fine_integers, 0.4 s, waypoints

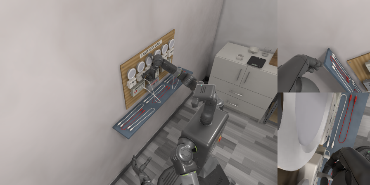R 607 -191 1180, 46 71 -53, -5 -57 -82, 0, tips 16 37 105, 19 57 108, 7 45 63, -11 43 56, -22 42 51. L 242 286 1010, 36 -93 -6, -88 -36 32, 96, tips 15 12 123, 21 -106 124, 4 -106 125, -13 -107 122, -28 -104 102. Base. Camera -174 730 2149, 49 -54 -68, -77 -64 -5
60746,-19093,117953,-21452,3215,-4932,0,1584,3673,10483,1862,5675,10800,672,4482,6254,-1056,4300,5617,-2183,4214,5115,24160,28638,100967,16126,-7511,12102,9600,1508,1198,12309,2110,-10565,12424,398,-10619,12530,-1255,-10691,12154,-2815,-10436,10223,0,0,0

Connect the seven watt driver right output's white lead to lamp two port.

60581,-19063,118042,-21426,3162,-4991,0,2024,5368,9453,2248,3771,9486,674,4442,6276,-1002,4381,5518,-2127,4120,5108,24250,28696,100923,16147,-7539,12046,9600,1505,1198,12309,2112,-10565,12424,398,-10619,12530,-1257,-10691,12154,-2817,-10436,10223,9,-14,0
